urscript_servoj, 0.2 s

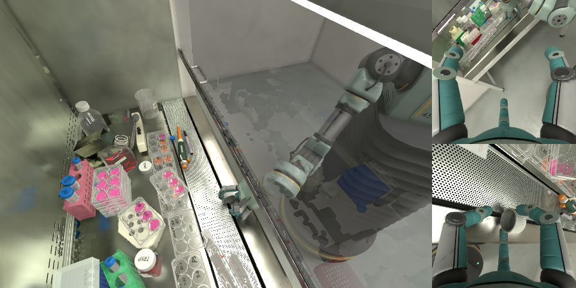R joints 31 14 15 97 97 143 -127, 494 -508 36, 9 -54 -83, -80 -53 26, 50, tips 0 -32 146, 29 16 147, -29 16 147. L joints 59 46 -55 142 -136 68 -83, 403 19 229, 34 -79 -50, -91 -41 2, 142, tips 0 82 147, 71 -41 147, -71 -41 147. Torso joints 340. Camera 792 -430 677, -60 -27 -76, -42 91 1
servoj([0.5433, 0.2427, 0.2560, 1.6916, 1.6872, 2.5033, -2.2222]) # right
rq_move(166) # right
set_thumb([0.000, -0.032, 0.146]) # right
set_index([0.029, 0.016, 0.147]) # right
set_middle([-0.029, 0.016, 0.147]) # right
servoj([1.0334, 0.7985, -0.9578, 2.4826, -2.3725, 1.1893, -1.4491]) # left
rq_move(0) # left
set_thumb([0.000, 0.082, 0.147]) # left
set_index([0.071, -0.041, 0.147]) # left
set_middle([-0.071, -0.041, 0.147]) # left
set_torso([0.340])

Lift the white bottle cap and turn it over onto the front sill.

servoj([0.5530, 0.2300, 0.2692, 1.6759, 1.6708, 2.4992, -2.2568]) # right
rq_move(192) # right
set_index([0.021, 0.015, 0.145]) # right
set_middle([-0.021, 0.015, 0.145]) # right
